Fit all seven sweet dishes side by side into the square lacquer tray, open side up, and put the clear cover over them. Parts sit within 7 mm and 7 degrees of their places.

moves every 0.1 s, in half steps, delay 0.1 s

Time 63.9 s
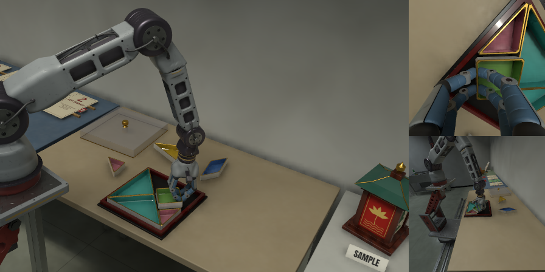C531 R498746554493600499403493477000t518494645i518507646m482507646r482494646e467598535

R500522497
R498518496
R496512495
Rt500525484i500461470m500462472
R500500500
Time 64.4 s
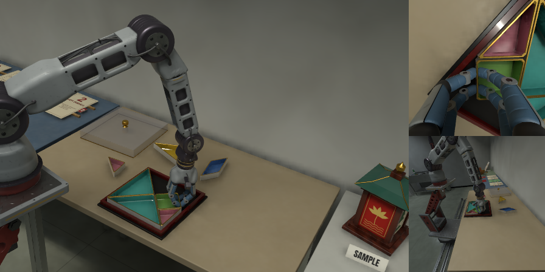C531 R497750553494600499403493477000t518494645i518507646m482507646r482494646e469601536

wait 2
Rt500520489i500469480m500470481r500529482
Rt500507497i500488495m500489495r500511495
Rt500499500i500499500m500500501r500500501
R500502500i500501500m500501500r500499500
Rt500500499
Rt500500499i500500499m500500499r500500499
Rt500497499i500502499m500502499r500498499
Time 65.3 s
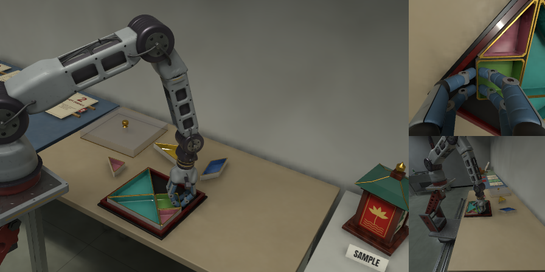C531 R497750553493600499403493477003t518491645i518510646m482510646r482491646e469601536

Rt500494500i500505499m500505499r500494499
Rt500494501i500505500m500505500r500493500
Rr500496501
R500496500t500499501i500501501
R500478500
R496460502
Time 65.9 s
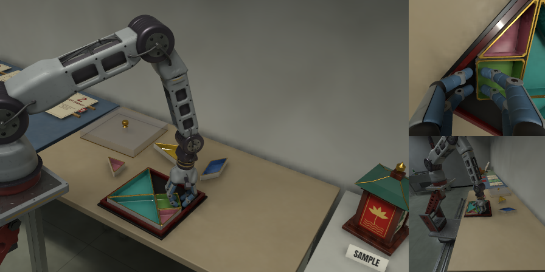C531 R497749553493600499403493477013t518486646i518515647m482514646r482485646e468599535

R477450515
R452452533500498500500
R422460555500496500500
R402472570500496500500
R390482579500494497500
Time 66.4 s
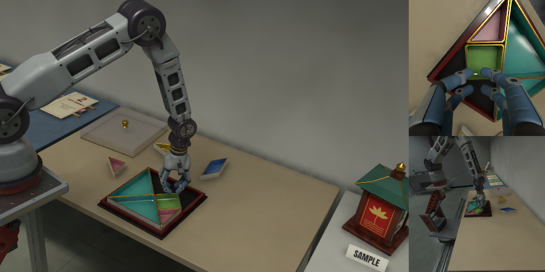C531 R482738563494600499403494476013t518486646i518514647m482514646r482485647e457588543

R389488578501494498500
R386496578501494498500
R387500580502494497500
R387506580502494497500
R389510578501494498500
